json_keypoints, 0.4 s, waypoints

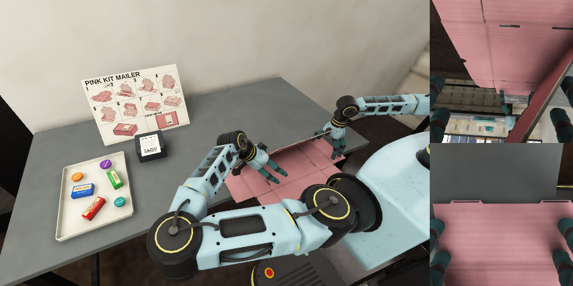R 397 -233 14, 0 0 -100, -100 -3 0, 108, tips 19 -62 131, 19 62 131, -19 62 131, -19 -62 131. L 333 142 131, -3 -69 -72, 100 2 -6, 110, tips 19 64 130, 19 -62 131, -19 -62 131, -19 60 132. Base. Camera -23 498 701, 66 -27 -70, -38 -92 0
{"right": {"points": [397.1, -232.9, 134.4, 460.6, -230.9, 14.1, 332.7, -234.5, 14.7], "thumb": [18.6, -62.1, 130.8], "index": [18.6, 62.1, 131.0], "middle": [-18.6, 62.0, 131.2], "ring": [-18.6, -61.9, 131.0]}, "left": {"points": [336.3, 224.4, 217.4, 397.5, 142.6, 127.1, 268.0, 140.5, 134.4], "thumb": [18.6, 64.0, 130.1], "index": [18.6, -62.0, 131.2], "middle": [-18.6, -62.0, 131.2], "ring": [-18.6, 59.9, 131.7]}, "base": [0.0, 0.0, 0.000]}

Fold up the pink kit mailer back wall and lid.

{"right": {"points": [396.8, -233.2, 123.9, 452.8, -231.9, 3.6, 339.6, -234.1, 4.2], "thumb": [18.6, -60.8, 131.7], "index": [18.6, 58.2, 132.2], "middle": [-18.6, 59.0, 132.9], "ring": [-18.6, -62.4, 131.1]}, "left": {"points": [317.6, 205.7, 185.7, 367.1, 131.8, 83.8, 243.6, 130.7, 101.0], "thumb": [18.6, 59.6, 132.0], "index": [18.6, -62.1, 131.3], "middle": [-18.6, -62.1, 131.3], "ring": [-18.6, 60.8, 131.5]}, "base": [0.0, -0.1, 0.000]}
